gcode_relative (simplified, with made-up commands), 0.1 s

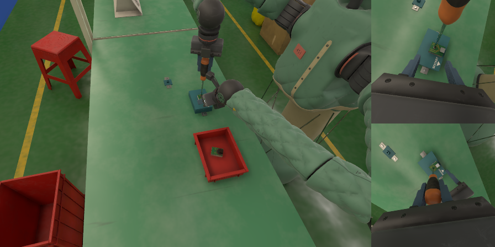R 612 -50 200, 0 0 -100, -87 49 0, 29. L 607 1 72, 5 -64 -77, -100 -8 0, 62. Camera 918 559 718, -22 -57 -79, -94 33 2

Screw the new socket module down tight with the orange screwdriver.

T1 G91 G1 X0.1 Y0.6 Z-0.1 A0.1 B0.1 C-11.8 S0.0
